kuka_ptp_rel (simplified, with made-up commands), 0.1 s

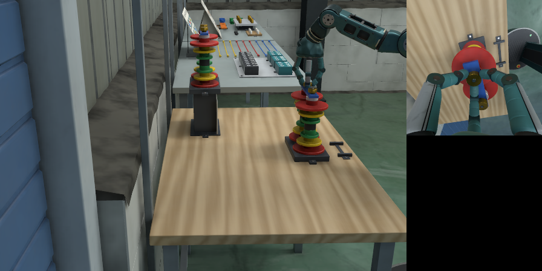R joints 7 21 91 -12 -75 -162, 552 -78 243, 0 0 -100, -90 43 0, 25, tips 0 -21 152, 17 10 152, -19 11 152. Torso joints 836. Base. Camera 385 1585 650, 30 -89 -35, -95 -31 -1

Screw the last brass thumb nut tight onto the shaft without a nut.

PTP_REL {A1 -1.39, A2 1.46, A3 -2.47, A4 -6.08, A5 -3.87, A6 10.45}
GRIP(10.3)
